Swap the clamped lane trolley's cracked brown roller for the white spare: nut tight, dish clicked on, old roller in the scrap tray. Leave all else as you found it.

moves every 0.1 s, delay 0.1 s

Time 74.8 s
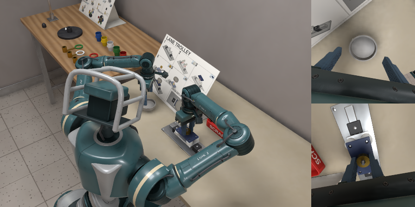C540 R537744488499600500411500455029e568681419 L492743548500600500477500403100e419703557

R501500500500558499500
R501500500500558499500e489483499
R501500500499558499500
R501500500499559499500
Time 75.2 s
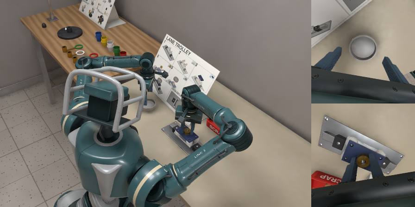C540 R537744488499600500407499536029e564675419 L492743548500600500477500403100e419704557

R502500500499558499500
R502500500499558498500e484481501
R502500500499558498500
R502500500499558499500
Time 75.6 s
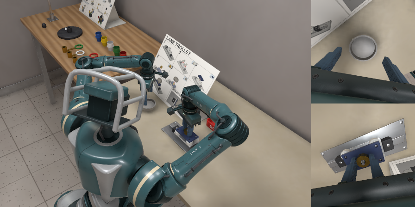C540 R537744488499600501464499593029e559669418 L492743548500600500477500403100e419703557

R502500500499558499500
R502500500498558499500e477481503
R502500500498554499510
R502500500499535499509
